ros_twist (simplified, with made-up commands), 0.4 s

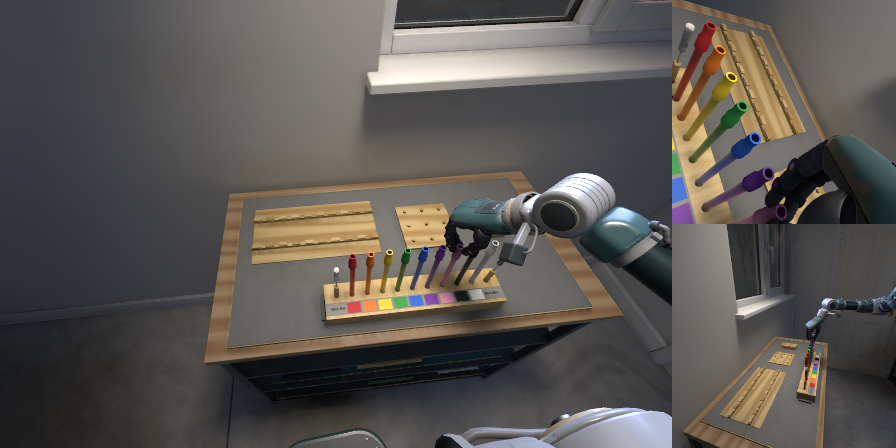R 410 -321 211, -1 -8 -100, 84 55 -5, 4, tips 15 36 124, 25 57 126, 6 54 126, -10 43 56, -22 42 51. Base. Head -10 52. Camera 125 -18 715, 61 -11 -79, -17 -98 0

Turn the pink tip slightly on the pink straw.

twist: {linear: {x: 0.003, y: 0.002, z: 0.000}, angular: {x: 0.00, y: 0.00, z: 0.00}}
gripper: {position: 0.011}
thumb: {thumb_x: -0.001, thumb_y: -0.013, thumb_z: 0.001}
index: {index_x: 0.001, index_y: 0.014, index_z: 0.001}
middle: {middle_x: 0.000, middle_y: 0.011, middle_z: 0.001}
ring: {ring_x: 0.000, ring_y: 0.000, ring_z: 0.000}
little: {little_x: 0.000, little_y: 0.000, little_z: 0.000}
cmd_vel: {linear: {x: 0.000, y: 0.000}, angular: {z: 0.000}}
head: {pan: 0.00, tilt: 0.00}
